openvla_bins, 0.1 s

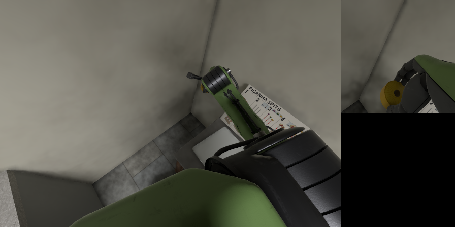R 167 -129 674, -3 34 94, 47 -83 31, 49, tips 15 15 124, 24 79 125, 6 79 125, -10 42 56. Base. Camera 953, 0 -49 -87

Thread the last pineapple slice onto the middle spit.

128 128 128 128 128 128 90 128 128 128 128 128 128 128 128 128 128 128 128 119 128 122
